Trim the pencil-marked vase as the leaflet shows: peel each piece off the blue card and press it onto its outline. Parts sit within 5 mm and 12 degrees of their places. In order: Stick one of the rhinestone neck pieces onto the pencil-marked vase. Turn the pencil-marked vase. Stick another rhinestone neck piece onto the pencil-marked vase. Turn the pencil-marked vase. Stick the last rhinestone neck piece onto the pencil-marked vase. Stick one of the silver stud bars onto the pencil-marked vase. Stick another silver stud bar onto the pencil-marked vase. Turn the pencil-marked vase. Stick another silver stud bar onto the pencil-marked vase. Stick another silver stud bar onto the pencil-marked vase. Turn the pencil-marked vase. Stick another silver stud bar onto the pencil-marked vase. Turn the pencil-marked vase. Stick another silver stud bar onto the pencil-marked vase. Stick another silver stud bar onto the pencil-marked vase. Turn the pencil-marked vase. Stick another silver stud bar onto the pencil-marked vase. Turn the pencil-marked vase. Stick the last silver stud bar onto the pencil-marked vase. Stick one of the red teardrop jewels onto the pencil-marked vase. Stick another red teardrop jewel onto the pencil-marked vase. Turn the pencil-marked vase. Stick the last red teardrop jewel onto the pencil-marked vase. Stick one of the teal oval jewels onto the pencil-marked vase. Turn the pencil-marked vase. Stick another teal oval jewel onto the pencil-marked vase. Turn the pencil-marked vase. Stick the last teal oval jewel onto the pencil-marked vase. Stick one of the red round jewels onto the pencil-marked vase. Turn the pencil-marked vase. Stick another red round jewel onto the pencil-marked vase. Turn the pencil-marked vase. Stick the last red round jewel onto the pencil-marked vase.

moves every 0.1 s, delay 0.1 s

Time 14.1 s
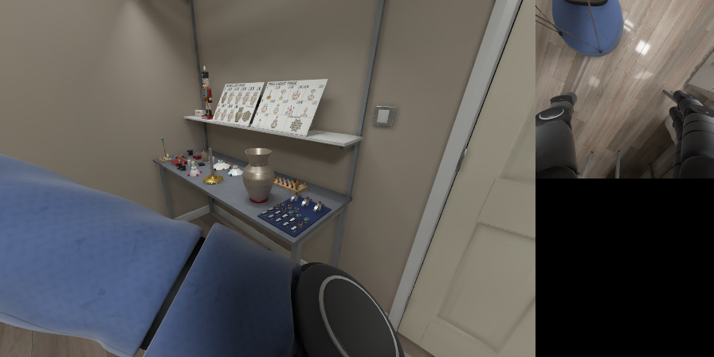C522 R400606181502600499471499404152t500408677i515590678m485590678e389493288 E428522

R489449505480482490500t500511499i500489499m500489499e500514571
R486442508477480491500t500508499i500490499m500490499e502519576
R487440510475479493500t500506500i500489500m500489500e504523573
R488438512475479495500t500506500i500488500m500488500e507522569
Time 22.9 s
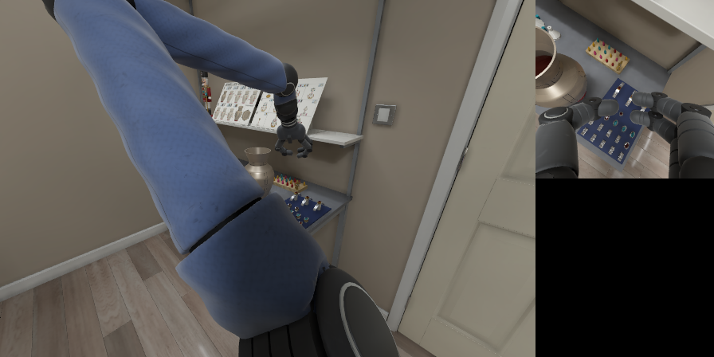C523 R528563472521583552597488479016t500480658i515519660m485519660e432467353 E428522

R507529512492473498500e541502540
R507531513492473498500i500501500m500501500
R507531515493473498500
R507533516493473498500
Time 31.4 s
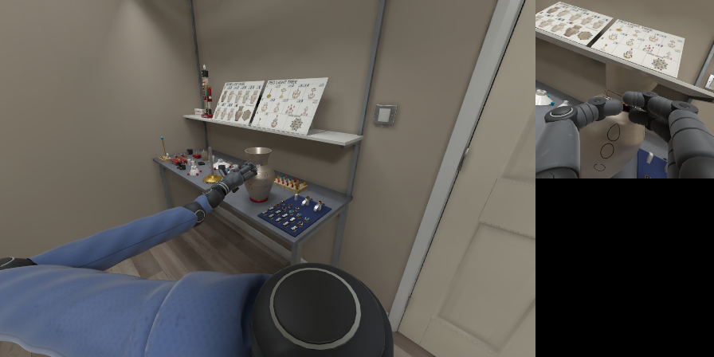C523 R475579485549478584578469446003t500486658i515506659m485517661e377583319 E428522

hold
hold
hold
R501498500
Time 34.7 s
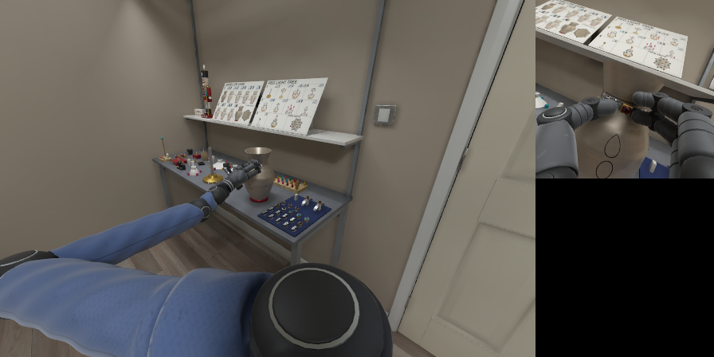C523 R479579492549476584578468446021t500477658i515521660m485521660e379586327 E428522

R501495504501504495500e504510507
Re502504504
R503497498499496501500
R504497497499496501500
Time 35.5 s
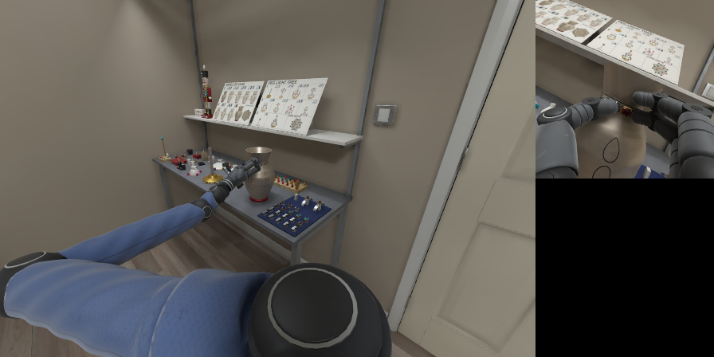C522 R479577494551473582573464443020t500478658i515521660m485521660e380589329 E428522

R502497498500499500500
R500499499501501500500
R499500498501501500500
R499500496
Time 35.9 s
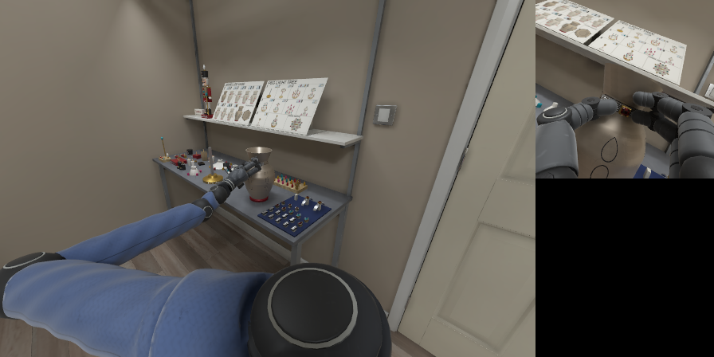C523 R479577494549473583574463444021t500477659i515521660m485521660e380589328 E428522

R499501496
R500501497
hold
hold
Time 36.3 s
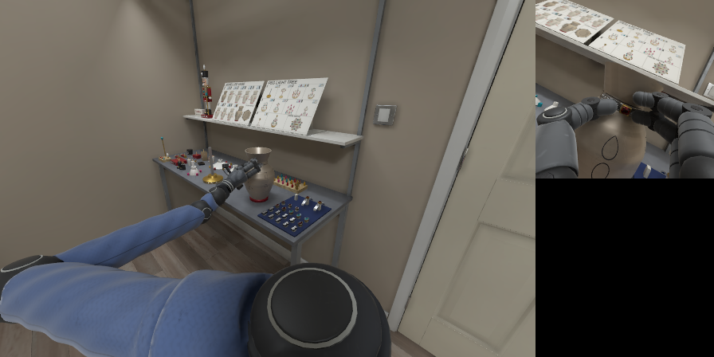C523 R479578493549473583574463444021t500477659i515521660m485521660e380590327 E428522

hold
hold
Rt500501500
R500498498
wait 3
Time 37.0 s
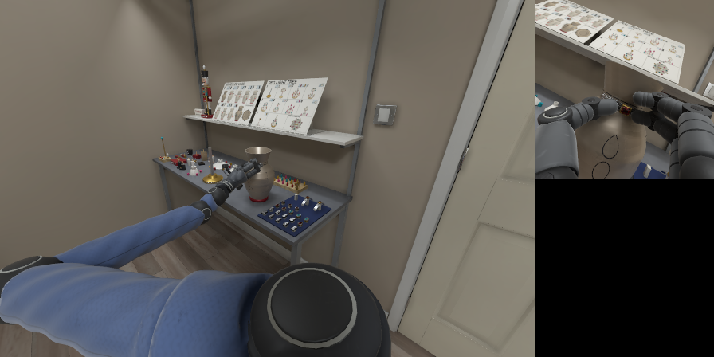C523 R478578492549473583574463444020t500478659i515521660m485521660e380590327 E428522

hold
R502497498501501499500t500499500
R503497497501502499500
R502497499
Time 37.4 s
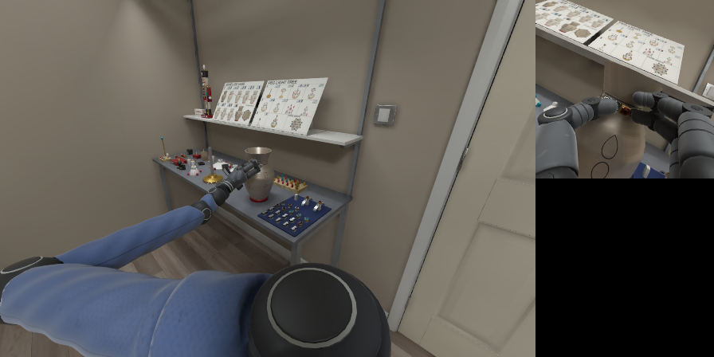C523 R479578492550472582573463443021t500478659i515521660m485521660e380590327 E428522

R500496502
R499496503501502500500
R499497503
R502497500500499500500
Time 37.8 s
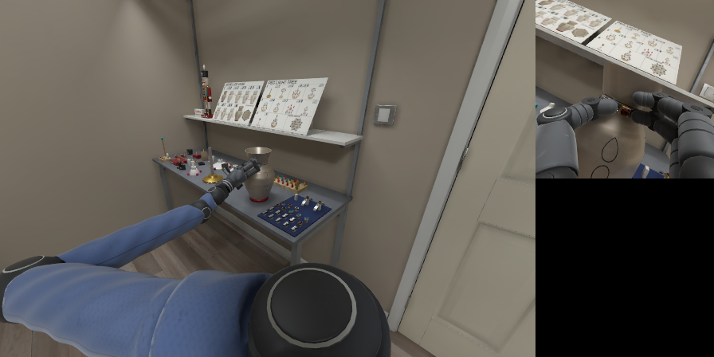C523 R479578493552471581572463441021t500478658i515521660m485521660e380590328 E428522

R504497498498496501500
R502497499500499500500e501498504
R499498501502503499500e502502505
R500499500501501500500
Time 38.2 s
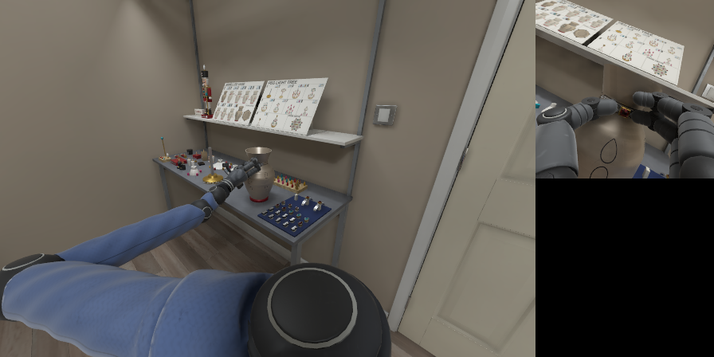C523 R479577493550472582573463443021t500477658i515521660m485521660e380589328 E428522

R502498498498496501500t500500501
R503497497499497501500
R501498498501501500500
R499500498
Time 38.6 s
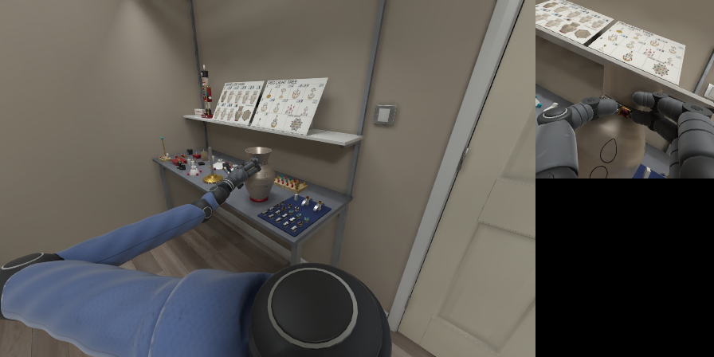C523 R479577493549473583574463444021t500478659i515521660m485521660e380589328 E428522

R499500498
R499500497
R499501496
hold
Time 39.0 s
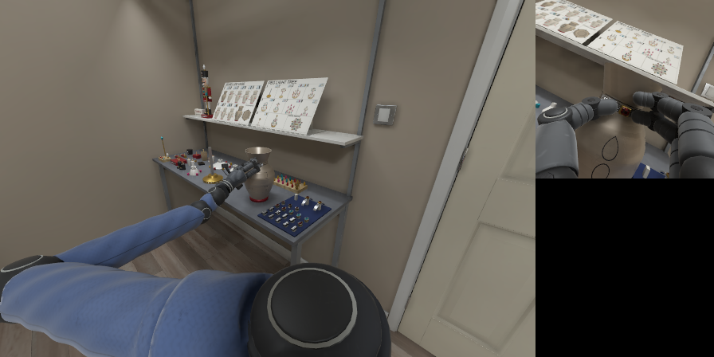C523 R478578492550472582573463443021t500478659i515521660m485521660e380590327 E428522

hold
hold
R502498499
R503498500500500499500
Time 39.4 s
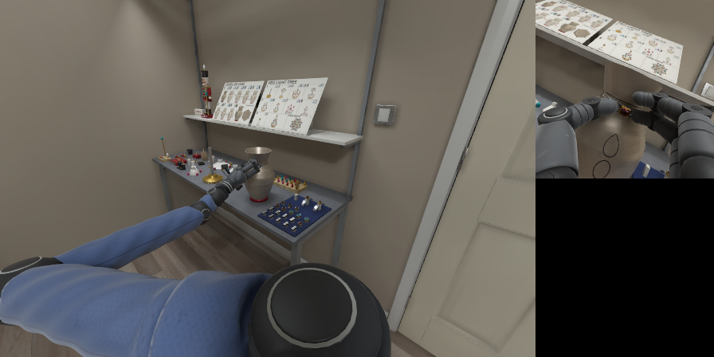C523 R478578492550472582573463443021t500478659i515521660m485521660e380590327 E428522

R502497501
R501496503
R499496503500502500500
R499497502501503500500
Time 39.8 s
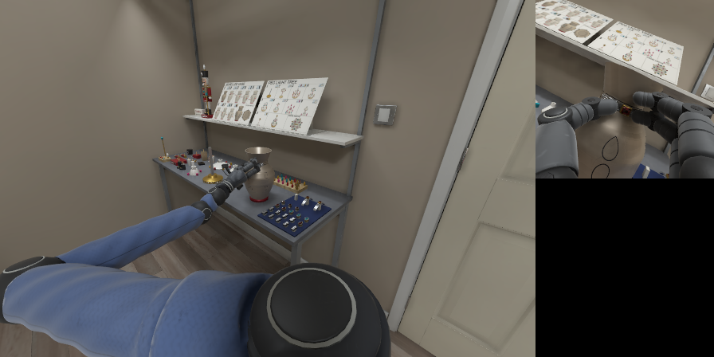C523 R479578493550472582573463442020t500478659i515521660m485521660e380591328 E428522

R502497500500499500500t500499500
R505497498499495501500
R503497499500499500500
R498497500501504499500
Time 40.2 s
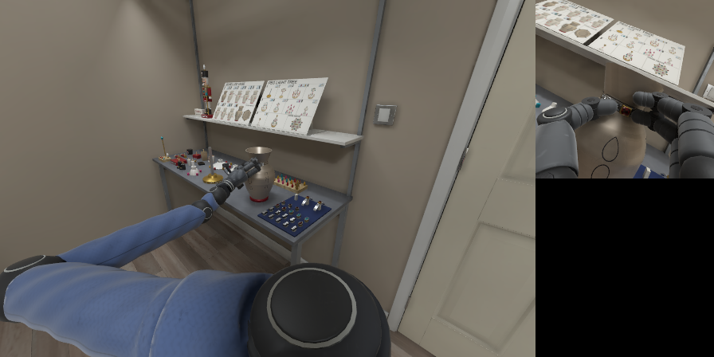C523 R479578493549472583574463444021t500477659i515521660m485521660e380590328 E428522

R499498500500501500500
R503498498499496501500e500497502
R504498497499497501500
R501498499500501500500
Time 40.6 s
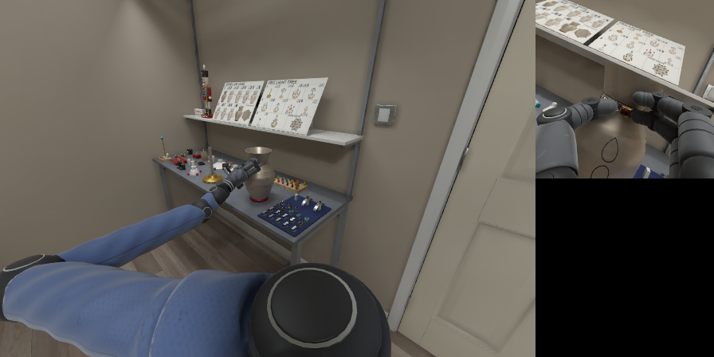C523 R479577493549473583574462444021t500477658i515521660m485521660e380590328 E428522

R498499499501502500500
R499499497
R499501496
R499501496
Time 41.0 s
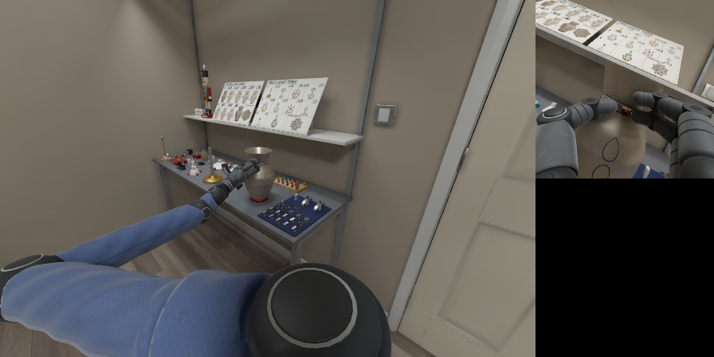C523 R479578493550472582573463443021t500477659i515521660m485521660e380589327 E428522

hold
R500499498
hold
hold
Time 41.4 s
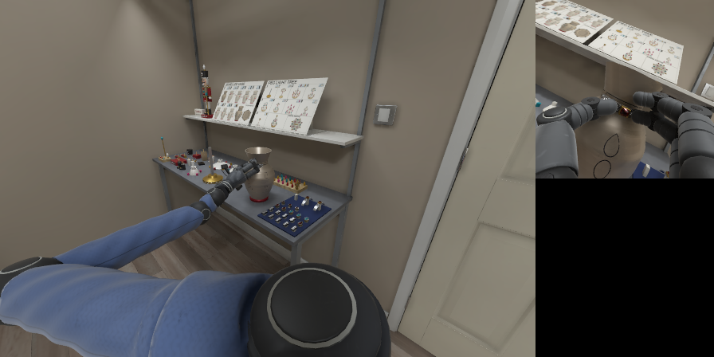C523 R478579492550472582573463443021t500477659i515521660m485521660e380590327 E428522

R502497500
R503497500
R503496501
R502496502
R500496503501502499500
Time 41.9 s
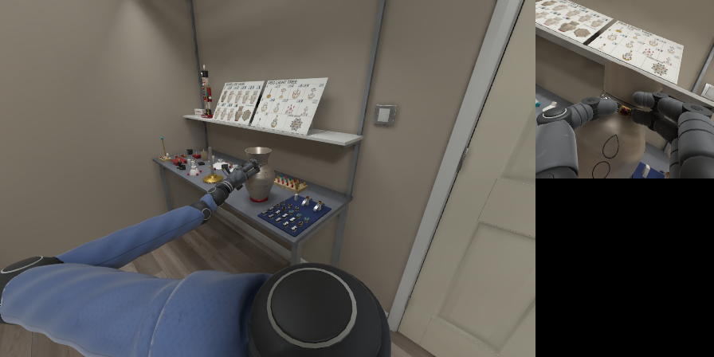C523 R479578493550472582573463443021t500477658i515521660m485521660e380590327 E428522

R499497502
R502497500500499500500
R505497498499495501500m500500499
R503497499500499500500
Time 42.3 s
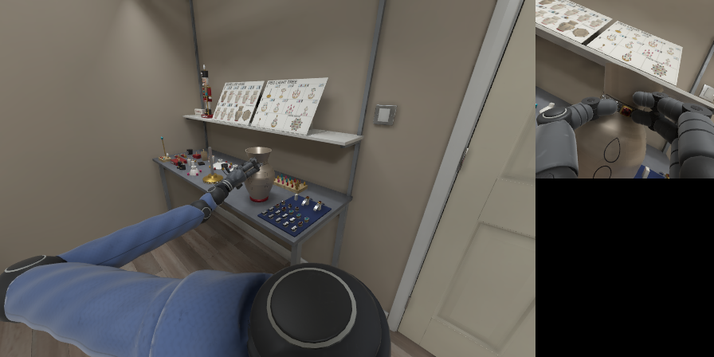C523 R479578494551472581572463442021t500477659i515521660m485521660e380590328 E428522

R498498500501504500500
R499498500501501500500e501500503
R502498498499496501500
R504498497499497501500m500500501
